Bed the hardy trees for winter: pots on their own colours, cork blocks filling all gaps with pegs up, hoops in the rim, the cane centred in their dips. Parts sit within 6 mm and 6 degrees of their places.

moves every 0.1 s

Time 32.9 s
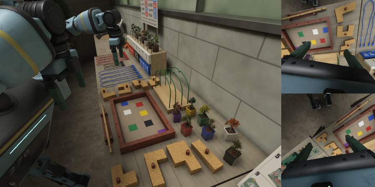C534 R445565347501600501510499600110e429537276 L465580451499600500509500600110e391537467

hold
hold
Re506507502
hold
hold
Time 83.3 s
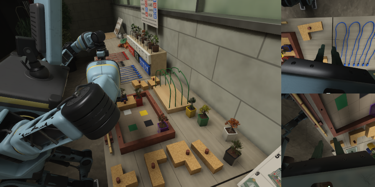C534 R461616371501595469600499499033e471555316 L428610501500600499496501600023e360581529

R507500455506532500500
R508501455506532499500
R509500455505532498500
R509500455505532497500
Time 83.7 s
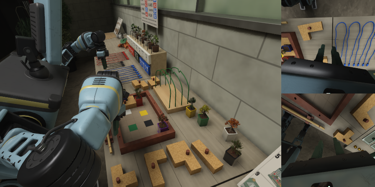C534 R464616351490598481588500452033e465562288 L428610501500600499496501600023e360580529

R510500456505531496500
R510500456505531496500
R510500456504532495500
R510503458503532495500e467531459
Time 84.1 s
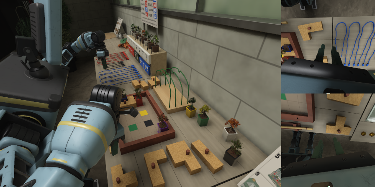C534 R468616332490599494555500417033e451572266 L428610501500600499496501600023e360580529

R510508462503532494500e470534468
R508515470502530494500
R506521480501528494500
R504522489500523495500
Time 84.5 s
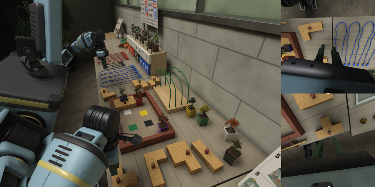C534 R471624320497600500514500401033e438585254 L428610501500600499496501600023e360580529

R502518496500515497500
R501511500500507498500
hold
R499501500500500500500
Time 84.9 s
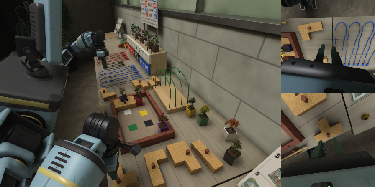C534 R471628320499600500504500400033e436587253 L428610501500600499495501600023e360580529

hold
R500500500
R500503500
R500508500
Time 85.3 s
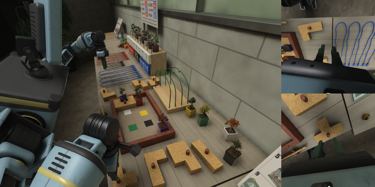C534 R471629320499600500504500400033e436587253 L428610501500600499496501600023e360580529

R499516499
R499523498
R499524499
R499522499
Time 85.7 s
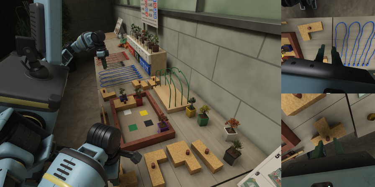C534 R471638319499600500504500400033e435589252 L428610501500600499496501600023e360580529

R500517500
R500513500
R500509500
R500504500
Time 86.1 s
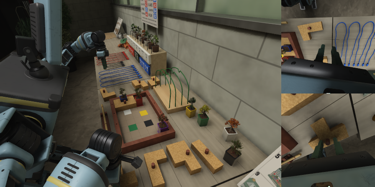C534 R471643319499600500504500400033e434590252 L428610501500600499496501600023e360580529

hold
R500500500500500500466
hold
hold
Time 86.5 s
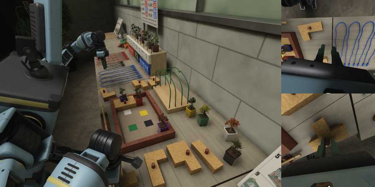C534 R471643319499600500504500400013e434590252 L428610501500600499496501600023e360580529

hold
hold
hold
R500494500
R500486501
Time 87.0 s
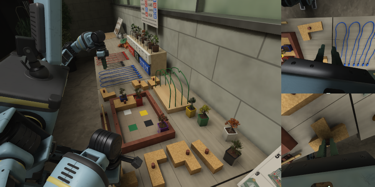C534 R471642319499600500504500400012e434590252 L428610501500600499496501600023e360580529

R501478503500494501500
R503471506500486501500
R505462511500477500500
R506456515500471500500e519480514
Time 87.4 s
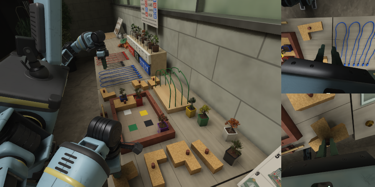C534 R472630322499600500524500403012e438587254 L428610501500600499496501600023e360580529

R507454517500468500500e520476516
R508456518500467500500e520474519
R509462522500467500500
R510469527500468500500
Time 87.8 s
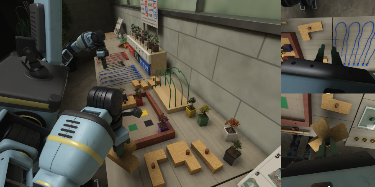C534 R475611330499600499567500426012e447576262 L428610501500600499495501600023e360580529

R513479533500468500500
R515488538500467500500
R517494543500467500500e526483537
R518498546501467500500
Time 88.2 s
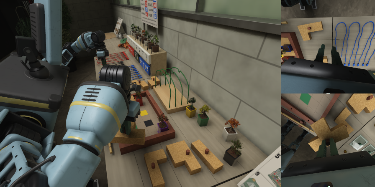C534 R482604346500600498594500467012e459568276 L428610501500600500495500600023e360580529

R518500548501467500500
R518501548501467500500
R519501548501467500500
R519500547501467500500e517496547 L500500500500499500500
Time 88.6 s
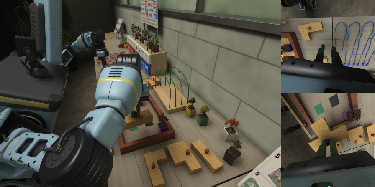C534 R490604367500600499599500516012e470566295 L428610501500600500496500600023e360580529

R519500547500467500500e513496546
R518501547500468499500 L500500500500500500500
R518503546501468499500
R518505544501467500500
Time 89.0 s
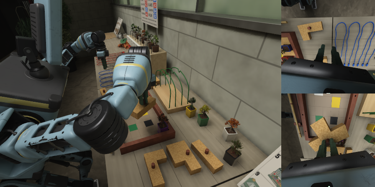C534 R498605387501600499579500561012e475566316 L428610501500600500495500600023e360581529

R516511540501467500500
R515519536501467499500
R513529530500467499500
R511536526500468500500
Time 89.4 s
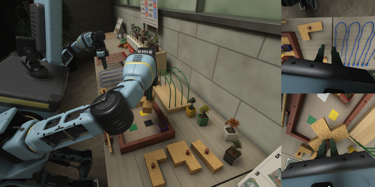C534 R505613403501600499540500592012e477571332 L428610501500600500495500600023e360581529

R509538521501470500500
R507536517501473500500
R504527511500480500500
R502517506500488500500
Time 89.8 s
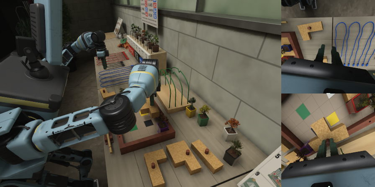C534 R508627410501600500502500600012e478580340 L428610501500600500495500600023e360581529

R501507503500494499500
R501502501
R500499500500500500500
hold
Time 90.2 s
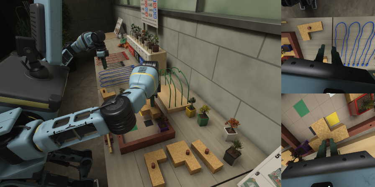C534 R508629411501600500497500600012e478581340 L428610501500600500495500600023e360581529

R501500500
R502502500
R502504501
R502504501
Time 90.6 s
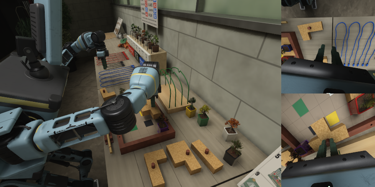C534 R509630411501600500497500600012e478581341 L428610501500600500495500600023e360581529

R501505501
R500505500
R500506500e500499500
R500506500
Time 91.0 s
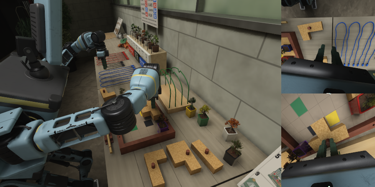C534 R509633412501600500497500600012e478582341 L428610501500600500495500600023e360581529

R500505500
R500505499
R500505499
R500506500
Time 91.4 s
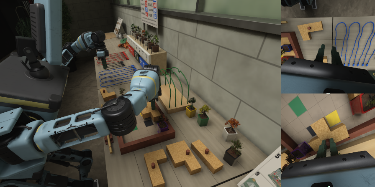C534 R509635411501600500497500600012e479583341 L428610501500600500495500600023e360581529

R500506500
R500505500
R500505500
R500505500
